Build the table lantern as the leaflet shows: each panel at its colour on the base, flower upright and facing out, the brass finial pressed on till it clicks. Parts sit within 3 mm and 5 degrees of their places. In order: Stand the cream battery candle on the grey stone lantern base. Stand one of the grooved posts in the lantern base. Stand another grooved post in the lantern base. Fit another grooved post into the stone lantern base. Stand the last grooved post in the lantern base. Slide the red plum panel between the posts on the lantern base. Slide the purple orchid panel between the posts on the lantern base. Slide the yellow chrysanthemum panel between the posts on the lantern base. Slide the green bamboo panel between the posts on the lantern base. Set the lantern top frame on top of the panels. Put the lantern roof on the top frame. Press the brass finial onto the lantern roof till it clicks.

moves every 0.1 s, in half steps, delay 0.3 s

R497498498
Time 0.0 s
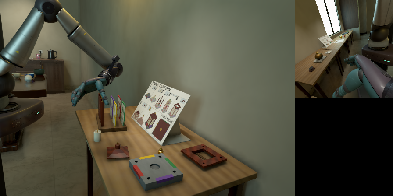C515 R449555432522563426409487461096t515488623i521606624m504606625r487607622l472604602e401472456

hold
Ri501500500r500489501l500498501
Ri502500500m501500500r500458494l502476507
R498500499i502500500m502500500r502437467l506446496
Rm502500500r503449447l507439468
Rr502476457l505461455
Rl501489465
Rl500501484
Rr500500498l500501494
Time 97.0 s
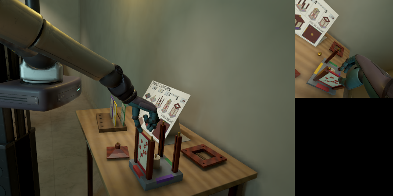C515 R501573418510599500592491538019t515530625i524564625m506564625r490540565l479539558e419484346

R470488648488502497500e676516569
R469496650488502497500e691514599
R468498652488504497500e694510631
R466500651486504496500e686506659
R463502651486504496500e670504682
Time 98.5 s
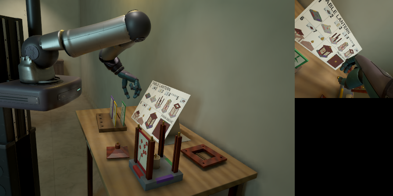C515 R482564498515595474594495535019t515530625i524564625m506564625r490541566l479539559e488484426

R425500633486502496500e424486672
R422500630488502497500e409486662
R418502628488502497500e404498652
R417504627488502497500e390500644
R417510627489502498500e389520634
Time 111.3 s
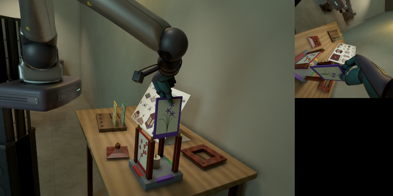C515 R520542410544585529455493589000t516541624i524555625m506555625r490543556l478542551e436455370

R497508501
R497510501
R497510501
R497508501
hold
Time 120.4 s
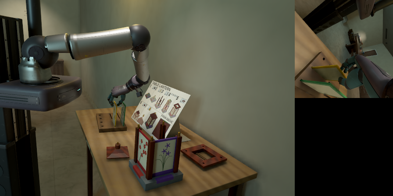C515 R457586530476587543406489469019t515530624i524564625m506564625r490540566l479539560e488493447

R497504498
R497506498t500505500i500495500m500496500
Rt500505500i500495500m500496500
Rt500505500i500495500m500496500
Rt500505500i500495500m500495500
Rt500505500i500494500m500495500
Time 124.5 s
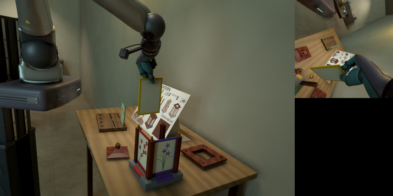C515 R505532438539587529451493587000t515540624i524554625m506555625r490543556l478541551e428446376

hold
hold
hold
hold
R499498502
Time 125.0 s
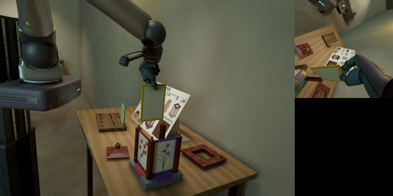C515 R507537435541587527455494589000t515540624i524554625m506555625r490543556l478541551e430447375

R498500503
hold
hold
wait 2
R498500499
R498504499502502501500
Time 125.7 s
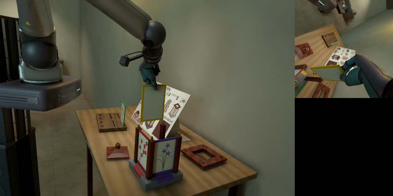C515 R507537435541587527455494589000t515540624i524554625m506555625r490543556l478541551e430447375

R498508496
R497512498
R497514498
R497514501
R497514501
R497514501
R497514501
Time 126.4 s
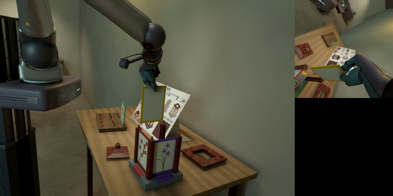C515 R507538435541587527456493589000t515540624i524554625m506555625r490543556l478541551e430448374

R497510501
R497506501
hold
hold
hold
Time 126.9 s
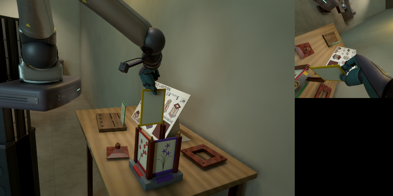C515 R507542435541587527456493589000t515540624i524554625m506555625r490543556l478541551e432450373

Rt502512496i498492497
R497498501503500499500
R497500501
R497504501
R497506501
R497508501
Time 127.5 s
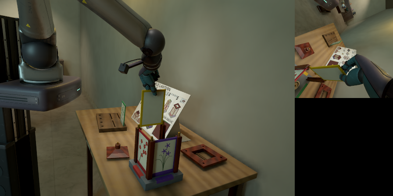C515 R507542435541587527456493589000t515540624i524554625m506555625r490543556l478541551e432450373

R497510501
R497510501
R497508501
R498506499
R497498501
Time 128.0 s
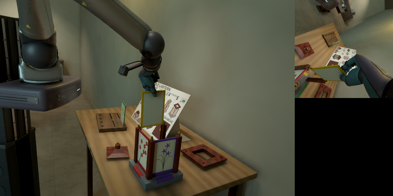C515 R507543435541587528456492589000t515540624i524553625m506554625r490543556l478541551e432451371

hold
R499498502
hold
hold
hold
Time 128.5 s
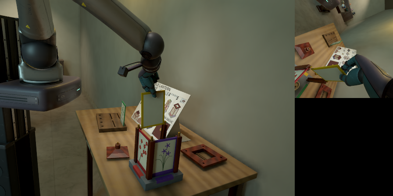C515 R507544435541587528456492589000t515540624i524553625m506554625r490543556l478541551e432451371

R498492499
R498486499
R497484501
R497488501
hold
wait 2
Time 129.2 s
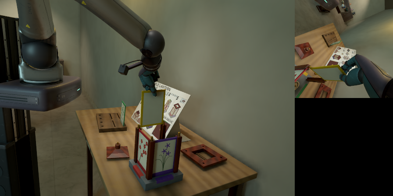C515 R507542435541587528456492589000t515540624i524553625m506554625r490543556l478541551e432451372

R499498502497502501500
R500498504493502503500
hold
hold
hold
R498500499
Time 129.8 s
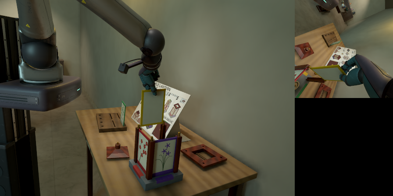C515 R507542435541587527457493590000t515540624i524553625m506554625r490543556l478541551e432450373

hold
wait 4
R496500500501500498500
R496502500
R496506500
R497508501
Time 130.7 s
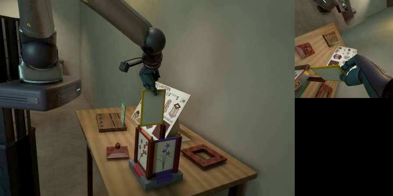C515 R507542435540588525457494590000t515540624i524553625m506554625r490543556l478541551e432449374

R497510501
R497510501
R497508501
R497506501
hold
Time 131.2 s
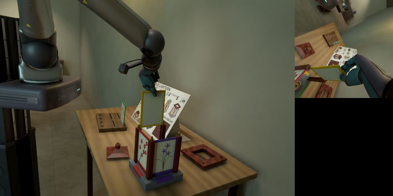C515 R507543435540588525457494590000t515540624i524553625m506554625r490543556l478541551e432450373

hold
hold
R497518501
R497540501
R497568501
